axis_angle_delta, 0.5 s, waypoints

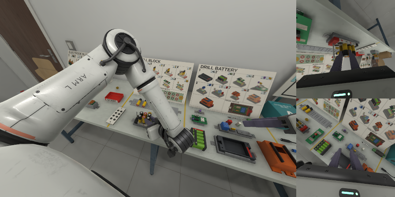R 557 -226 182, 45 36 -82, 63 -77 0, 36. L 454 190 74, 48 66 -57, -81 59 0, 25. Base. Head 27 40. Camera 146 39 516, 68 35 -64, 46 -89 0

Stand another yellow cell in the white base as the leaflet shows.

left position: -0.4 -0.6 2.8
head: -0.1 0.0
